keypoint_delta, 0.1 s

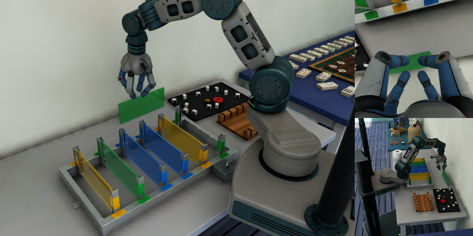R -135 550 1039, -6 99 10, -95 -8 29, 32, tips 0 -25 157, 25 0 157, 0 25 158, -25 0 158. Base. Camera 692, 1 54 84, 100 -2 0

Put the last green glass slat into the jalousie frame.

R511508542491500510496500493t500500500i500500500m500500500r500500500 B500500500
